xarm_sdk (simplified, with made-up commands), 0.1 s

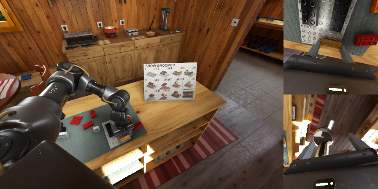R 460 -305 381, 0 0 -100, 0 -100 0, 110. L 384 294 37, 0 0 -100, 83 -55 0, 62. Base. Head 28 42. Camera 124 39 688, 66 35 -67, 47 -88 0
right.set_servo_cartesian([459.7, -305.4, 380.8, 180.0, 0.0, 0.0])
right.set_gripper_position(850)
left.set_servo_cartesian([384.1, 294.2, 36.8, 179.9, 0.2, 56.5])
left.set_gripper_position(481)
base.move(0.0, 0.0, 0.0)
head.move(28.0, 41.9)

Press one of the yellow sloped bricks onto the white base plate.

right.set_servo_cartesian([459.6, -305.4, 380.8, 180.0, 0.0, 0.0])
left.set_servo_cartesian([384.2, 294.2, 26.7, 179.9, 0.2, 56.5])
left.set_gripper_position(404)
base.move(0.1, 0.0, 0.0)
head.move(27.8, 42.0)
